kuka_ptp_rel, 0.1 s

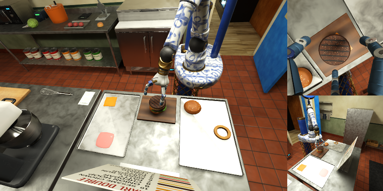R joints 34 10 2 131 -2 18 123, 410 -222 140, 30 -19 -94, -86 -47 -18, 119, tips 0 -68 146, 59 34 147, -59 33 147. Torso joints 578. Base. Camera 924 -136 755, -62 -20 -75, -19 98 -10

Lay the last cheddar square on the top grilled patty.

PTP_REL {A1 -0.57, A2 -0.17, A3 -0.37, A4 0.57, A5 -0.62, A6 -1.10, A7 0.78}
GRIP(120.2)
